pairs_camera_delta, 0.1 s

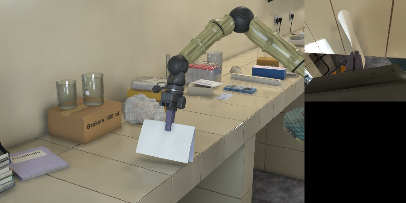R 59 94 1512, -15 99 -2, 46 9 89, 2. Camera 638, -1 -96 -28

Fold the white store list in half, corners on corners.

position x=-9 y=+3 z=+10 rotation rx=-8.5 ry=+0.1 rz=+5.2 grip=-2
